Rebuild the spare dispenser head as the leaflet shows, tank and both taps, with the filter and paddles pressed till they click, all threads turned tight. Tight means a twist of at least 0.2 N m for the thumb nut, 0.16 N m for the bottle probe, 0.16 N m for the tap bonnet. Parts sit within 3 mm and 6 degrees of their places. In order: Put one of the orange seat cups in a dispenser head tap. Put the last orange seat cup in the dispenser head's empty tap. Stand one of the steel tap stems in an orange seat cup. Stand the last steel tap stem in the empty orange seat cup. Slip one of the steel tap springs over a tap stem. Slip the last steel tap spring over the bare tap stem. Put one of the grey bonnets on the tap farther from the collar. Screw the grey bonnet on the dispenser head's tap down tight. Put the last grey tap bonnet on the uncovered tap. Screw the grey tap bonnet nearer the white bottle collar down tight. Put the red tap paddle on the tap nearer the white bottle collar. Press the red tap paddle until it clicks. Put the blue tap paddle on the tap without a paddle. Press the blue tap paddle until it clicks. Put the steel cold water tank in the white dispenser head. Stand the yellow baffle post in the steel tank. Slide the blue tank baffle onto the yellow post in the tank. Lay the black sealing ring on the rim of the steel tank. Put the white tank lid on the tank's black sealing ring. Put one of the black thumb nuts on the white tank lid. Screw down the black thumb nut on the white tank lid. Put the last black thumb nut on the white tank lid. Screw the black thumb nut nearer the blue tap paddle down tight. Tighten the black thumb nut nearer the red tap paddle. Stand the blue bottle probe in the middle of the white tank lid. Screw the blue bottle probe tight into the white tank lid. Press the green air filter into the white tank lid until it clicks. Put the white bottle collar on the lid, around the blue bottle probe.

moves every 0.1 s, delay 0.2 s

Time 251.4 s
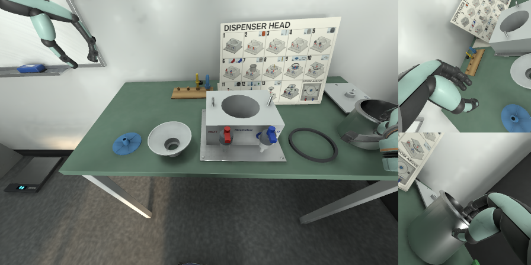C548 R617573319544579544555438556011t513526605i520549606m505550605e630542226 L435525330500600500445500416026t512480604i521442606m505441606e379522267

Rt500505500i500494500m500495500
Rt500500499i499499499m500495500
Rt500507498i498494498m500498499
Rt502518493i497489495m499494496
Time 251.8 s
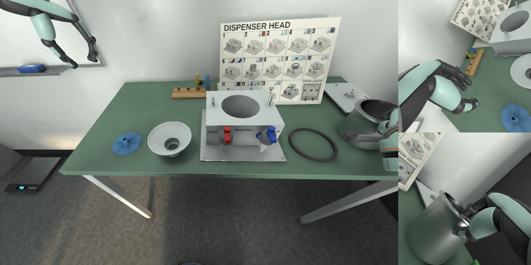C548 R617573319543579544555438556005t513528605i521547607m505545605e630542227 L435525330500600500445500416026t512480604i521442606m505441606e379522267

Rt503528488i496485494m499490493
Rt504529486i496485493m499489493
Rm499489493
Rm498488493
